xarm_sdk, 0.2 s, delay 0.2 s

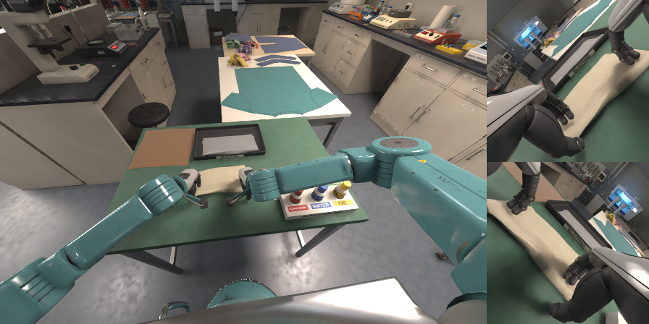R 453 -63 816, 1 0 -100, 100 9 1, 45, tips 15 16 125, 21 77 125, 4 76 125. L 464 115 830, 7 0 -100, -99 12 -7, 35, tips 15 -22 125, 21 -72 125, 4 -72 125. Base. Head -8 50. Camera 154 -11 1334, 64 -9 -77, -14 -99 0
right.set_servo_cartesian([453.1, -62.5, 816.0, 179.7, 0.1, 95.1])
right.set_gripper_position(400)
right.move_thumb(15.1, 16.4, 124.6)
right.move_index(21.3, 76.9, 125.3)
right.move_middle(4.0, 76.2, 125.1)
left.set_servo_cartesian([464.3, 114.7, 830.2, -176.1, 0.3, -96.8])
left.set_gripper_position(308)
left.move_thumb(15.1, -22.0, 124.7)
left.move_index(21.1, -71.5, 125.4)
left.move_middle(4.0, -72.0, 125.1)
base.move(0.0, 0.0, 0.0)
head.move(-8.0, 50.0)

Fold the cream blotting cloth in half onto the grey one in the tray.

right.set_servo_cartesian([453.4, -62.6, 815.0, 178.7, 0.3, 95.1])
right.set_gripper_position(405)
right.move_thumb(15.0, 16.5, 124.6)
right.move_index(20.9, 77.0, 125.6)
right.move_middle(4.0, 77.8, 125.4)
left.set_servo_cartesian([463.5, 114.6, 821.1, -176.9, 0.4, -96.9])
left.set_gripper_position(311)
left.move_thumb(14.5, -21.5, 124.7)
left.move_index(21.1, -71.8, 125.5)
left.move_middle(4.0, -71.9, 125.1)
head.move(-8.1, 50.0)
